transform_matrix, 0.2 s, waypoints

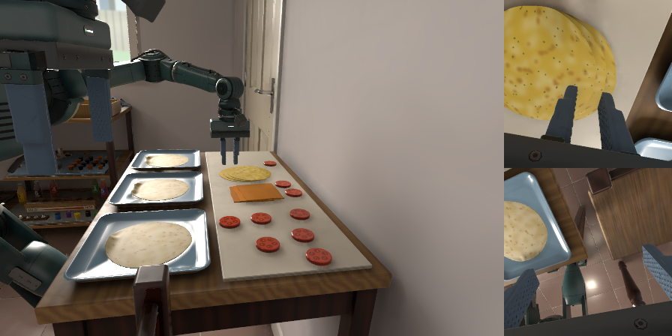R 384 -290 232, -1 0 -100, 0 -100 0, 110. L 527 265 51, 1 0 -100, -99 -14 -1, 24. Base. Camera 546 -599 310, 5 95 -31, 100 -4 3
right matrix: 1.000 0.001 -0.009 0.384 0.001 -1.000 0.003 -0.290 -0.009 -0.003 -1.000 0.232; gripper: 0.110
left matrix: 0.145 -0.989 0.010 0.527 -0.989 -0.145 0.000 0.265 0.001 -0.010 -1.000 0.051; gripper: 0.024
base: 0.000 0.000 0.000

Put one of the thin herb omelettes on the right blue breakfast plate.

left matrix: 0.145 -0.989 0.010 0.528 -0.989 -0.145 0.000 0.262 0.001 -0.010 -1.000 0.029
